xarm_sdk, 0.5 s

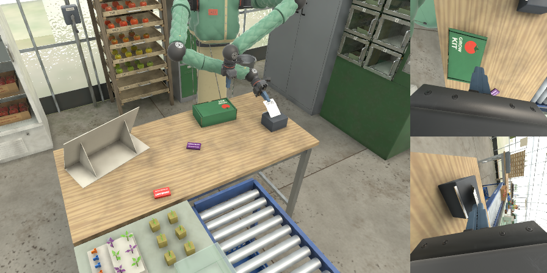R 810 217 137, 84 34 -42, 39 16 91, 0. L 799 -40 253, -3 -1 -100, 97 26 -3, 0. Base. Camera 2336 -359 1135, -77 9 -63, 12 99 0
right.set_servo_cartesian([810.4, 216.8, 137.4, 115.0, -0.1, 112.0])
right.set_gripper_position(0)
left.set_servo_cartesian([799.2, -39.6, 253.3, -178.4, 0.2, 105.0])
left.set_gripper_position(0)
base.move(0.0, 0.0, 0.0)

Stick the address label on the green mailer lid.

right.set_servo_cartesian([811.3, 217.5, 155.5, 115.1, -0.1, 112.0])
left.set_servo_cartesian([799.8, -39.5, 252.6, -178.3, 0.2, 105.0])
